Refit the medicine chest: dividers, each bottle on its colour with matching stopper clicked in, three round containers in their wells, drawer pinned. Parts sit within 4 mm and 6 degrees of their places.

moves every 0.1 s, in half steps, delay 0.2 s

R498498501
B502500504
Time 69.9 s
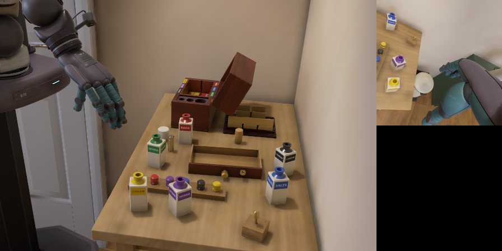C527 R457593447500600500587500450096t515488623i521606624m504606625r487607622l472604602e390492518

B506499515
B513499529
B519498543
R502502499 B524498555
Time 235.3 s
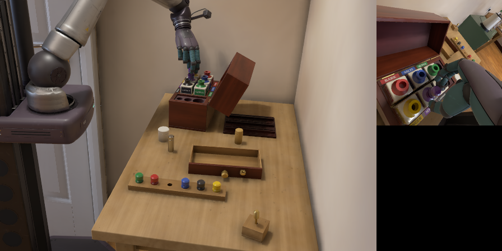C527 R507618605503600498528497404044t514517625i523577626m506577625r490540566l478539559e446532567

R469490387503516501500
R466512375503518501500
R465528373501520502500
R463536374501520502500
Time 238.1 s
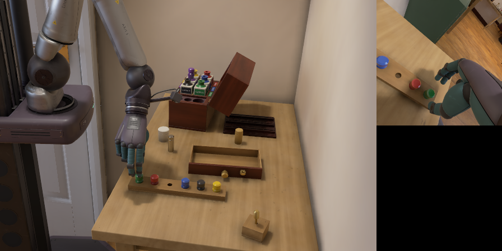C527 R472648483500600500490500401046t515516625i523578626m506577625r490540566l479539559e437518529

R499540503t500506500i500494500m500495500
R498538501t500505500i500494500m500495500
R499526498t500504500i500494500m500495500
R499512498t500504500i500494500m500495500
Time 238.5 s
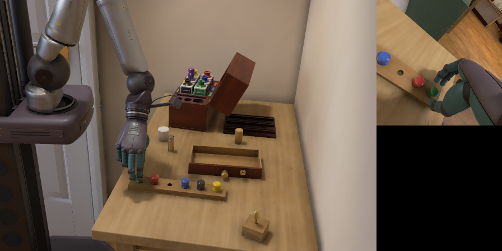C527 R473654483500600500490500401033t515523625i523570626m506571625r490540566l479539559e444521530

Rt500505500i500494500m500495500
Rt500505500i500494500m500495500
Rt500505500i500494500m500495500
Rt500505500i500493500m500495500
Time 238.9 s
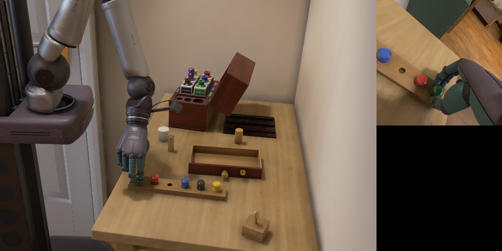C527 R473656483500600500490500401020t515529625i523563626m506565625r490540566l479539559e446522531

Rt500500499i500499499m500495500
Rt501503499i500496499m500499500
Rt501509498i499495498m500498499r500500499
Rt502515497i499492498m500497498r500500497l501500497
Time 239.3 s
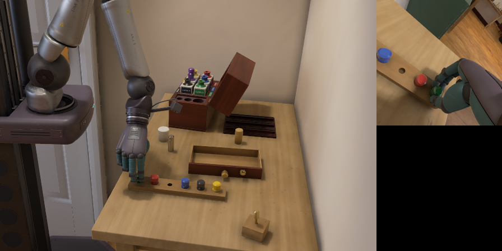C527 R473655483500600500490500401017t515528625i524560626m506561626r490540566l479539559e446522531

R497490499t501513497i499493498
R497478499m500496498r500500497
R497470499m500495498r500500497l501501497
R497470499i498492498r500500497
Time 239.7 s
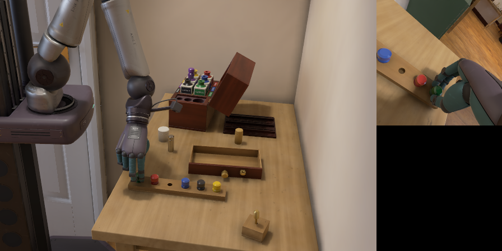C527 R473654483500600500490500401015t515531625i524560626m506562625r490540563l479539557e444521530

R499478498t502512497r500500497
Rt502512496i498492497r500500497l500500498
Rt502513496l500500498
Rm500494498r500501497l500500498
